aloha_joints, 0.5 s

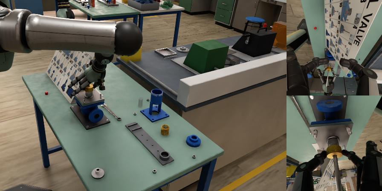R joints 91 36 -112 113 -41 5 -16, 437 -7 165, -7 51 -86, -100 -3 7, 36, tips 0 -27 144, 23 87 141, 0 26 146, -23 85 142. L joints 130 64 -128 116 -70 24 -38, 463 301 303, 0 -25 -97, 100 0 0, 24, tips 0 22 129, 23 -102 130, 0 -20 131, -23 -102 130. Torso joints 784. Base. Camera -8 -1040 778, 51 70 -50, 83 -56 7
[2.265, 1.110, -2.235, 2.023, -1.214, 0.414, -0.669, 0.19, 0.000, 0.022, 0.129, 0.023, -0.102, 0.130, 0.000, -0.020, 0.131, -0.023, -0.102, 0.130, 1.592, 0.627, -1.957, 1.980, -0.717, 0.081, -0.271, 0.28, 0.000, -0.027, 0.144, 0.023, 0.087, 0.141, 0.000, 0.026, 0.146, -0.023, 0.085, 0.142, 0.784, 0.000, 0.000, 0.000]

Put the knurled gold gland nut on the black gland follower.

[2.265, 1.109, -2.235, 2.022, -1.214, 0.414, -0.669, 0.19, 0.000, 0.022, 0.129, 0.023, -0.104, 0.129, 0.000, -0.020, 0.130, -0.023, -0.104, 0.129, 1.594, 0.626, -1.955, 1.982, -0.721, 0.080, -0.267, 0.31, 0.000, -0.029, 0.145, 0.023, 0.087, 0.141, 0.000, 0.029, 0.147, -0.023, 0.085, 0.143, 0.783, 0.000, 0.000, 0.001]
